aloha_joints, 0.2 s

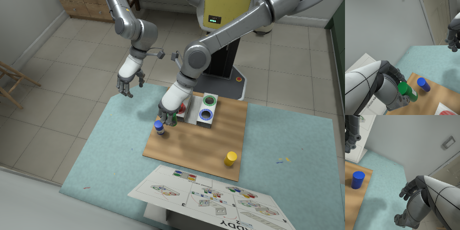R joints 117 65 -114 96 -101 64 -97, 674 -268 906, 2 -4 -100, 90 -44 4, 47, tips 13 19 134, 25 82 136, 7 82 135, -11 83 131. L joints 119 29 -112 81 96 -39 55, 764 -72 935, 2 0 -100, -91 42 -1, 29, tips 15 -28 134, 25 -74 136, 6 -73 136, -11 -68 131. Torso joints 521. Base. Camera 1074 78 1524, -45 -22 -86, -32 95 -7
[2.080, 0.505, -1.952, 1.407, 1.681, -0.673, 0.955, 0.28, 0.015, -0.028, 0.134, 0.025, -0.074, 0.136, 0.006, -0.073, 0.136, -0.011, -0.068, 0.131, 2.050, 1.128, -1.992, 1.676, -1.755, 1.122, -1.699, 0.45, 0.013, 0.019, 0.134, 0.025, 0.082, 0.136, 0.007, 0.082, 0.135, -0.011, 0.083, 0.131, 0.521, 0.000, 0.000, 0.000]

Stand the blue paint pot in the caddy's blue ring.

[2.150, 0.610, -2.042, 1.672, 1.518, -0.624, 1.222, 0.14, 0.015, -0.039, 0.131, 0.025, -0.067, 0.134, 0.006, -0.069, 0.134, -0.011, -0.069, 0.131, 2.000, 1.075, -1.949, 1.599, -1.729, 1.016, -1.852, 0.45, 0.013, 0.019, 0.134, 0.025, 0.082, 0.136, 0.007, 0.083, 0.135, -0.011, 0.083, 0.131, 0.520, 0.000, 0.000, 0.000]
